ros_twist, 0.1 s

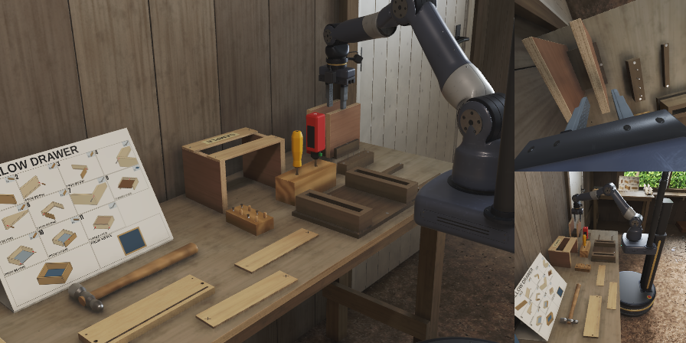R 623 -168 180, 0 0 -100, -100 3 0, 43. Base. Camera -505 1462 714, 63 -69 -36, -75 -66 -3

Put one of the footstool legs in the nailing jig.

twist: {linear: {x: -0.007, y: -0.026, z: -0.089}, angular: {x: 0.00, y: 0.00, z: 0.00}}
gripper: {position: 0.038}
cmd_vel: {linear: {x: 0.000, y: 0.000}, angular: {z: 0.00}}
